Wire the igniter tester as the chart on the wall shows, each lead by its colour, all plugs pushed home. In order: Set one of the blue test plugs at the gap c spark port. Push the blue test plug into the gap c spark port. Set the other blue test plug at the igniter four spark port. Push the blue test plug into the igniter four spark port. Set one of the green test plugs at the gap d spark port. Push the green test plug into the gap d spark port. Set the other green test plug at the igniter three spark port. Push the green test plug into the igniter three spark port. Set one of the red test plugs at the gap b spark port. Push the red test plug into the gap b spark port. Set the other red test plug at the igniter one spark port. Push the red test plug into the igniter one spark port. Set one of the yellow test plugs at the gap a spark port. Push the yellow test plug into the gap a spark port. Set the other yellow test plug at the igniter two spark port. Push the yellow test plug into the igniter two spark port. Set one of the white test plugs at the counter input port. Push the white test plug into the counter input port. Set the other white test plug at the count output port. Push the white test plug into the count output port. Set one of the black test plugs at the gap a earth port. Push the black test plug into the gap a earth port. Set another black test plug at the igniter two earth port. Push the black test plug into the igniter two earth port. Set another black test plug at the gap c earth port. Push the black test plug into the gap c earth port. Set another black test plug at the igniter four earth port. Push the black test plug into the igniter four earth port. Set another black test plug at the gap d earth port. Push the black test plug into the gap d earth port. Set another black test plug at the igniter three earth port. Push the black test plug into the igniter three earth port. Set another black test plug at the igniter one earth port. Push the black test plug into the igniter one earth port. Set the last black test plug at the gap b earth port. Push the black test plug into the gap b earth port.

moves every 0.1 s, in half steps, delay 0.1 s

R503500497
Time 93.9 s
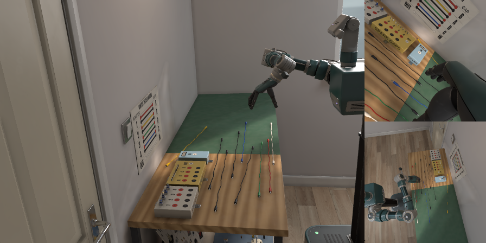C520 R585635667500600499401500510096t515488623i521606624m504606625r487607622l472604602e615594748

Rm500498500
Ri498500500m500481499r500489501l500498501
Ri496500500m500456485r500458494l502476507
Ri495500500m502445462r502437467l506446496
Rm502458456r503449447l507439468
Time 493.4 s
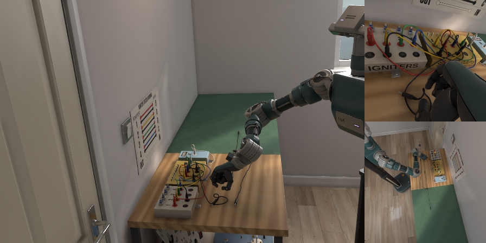C520 R518695576482597485433499574010t518529606i518565608m506543574r490540566l479539559e574641643

R479546484521502477500e476506441
R486542490513502484500
R492536495508502493500
R499526496
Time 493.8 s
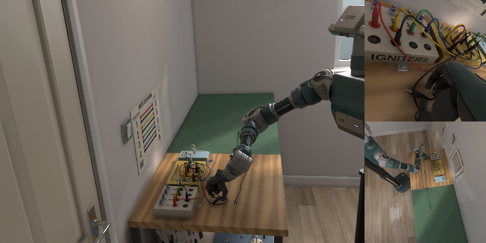C520 R515704574492599494434500575010t518529606i518565608m506543574r490540566l479539559e571643633

R501518497
R501510497
hold
hold
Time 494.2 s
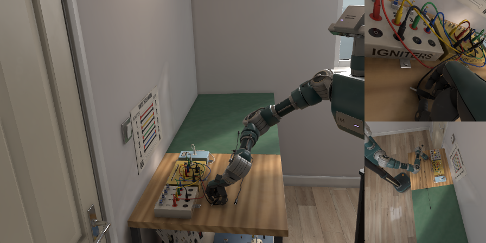C520 R515706574492599494434499575010t518529606i518565608m506543574r490540566l479539559e571644632

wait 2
Rt500503500i500497500
Rt500505500i500495500
hold
Ri501495500
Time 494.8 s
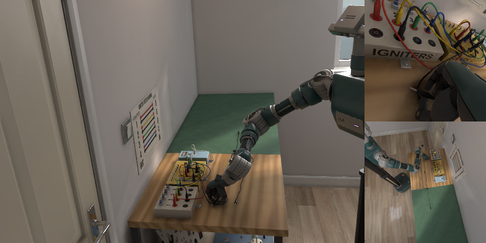C520 R515706574492599494434499575003t518534606i518560608m506543574r490540566l479539559e571644632

Ri501495500
Rt500501500i501495500
Rt500498500i500499500
Rt500502499i500497499
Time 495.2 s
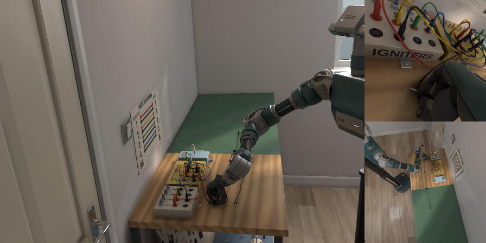C520 R515706574492599494434499575002t517533607i519557608m506543574r490540566l479539559e571644632

Rt501505497i501495497m500500497r500500497l500500498
Rt501507497i501493497
Ri501494497m500500497r500500497l501500497
Ri501494497m500500497r500500497
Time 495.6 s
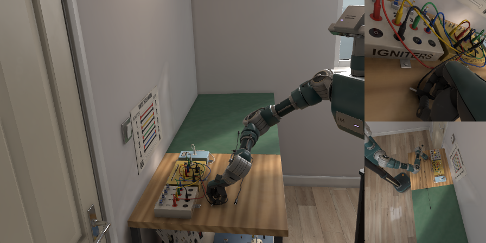C520 R515706574492599494434499575000t518535606i519555608m506544571r490540563l479539557e571644632

Rt500506497m500500497l501501498
Ri501494497m500500497r500500497l501500498
Rm500500497l500500498
Rt501507497i501493496m500500497r500500497l500500498
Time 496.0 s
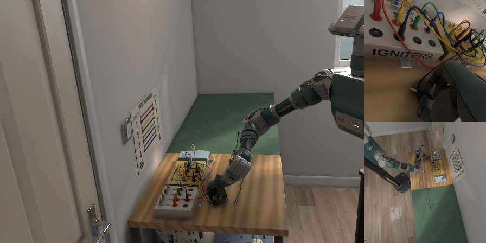C520 R515706574492599494434499575000t518535606i519555608m506544567r490540560l479540554e571644632

R504490499t501508497m500500497l500500498
R504480499i502492496m500500497r500501497l500501498
R502466499500498500500l500501498
R503458501501496497500m500501498
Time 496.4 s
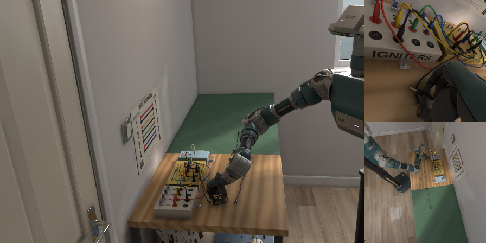C520 R515702574492599494433499574000t518535606i520555608m506544564r490541557l479541552e570643633

R503452501508486493500t500509496r499501499l500501499
R503450501517476487500e480466503
R503450501520470484500e478462499
R504452500520470484500t501509496r500502499e480466499
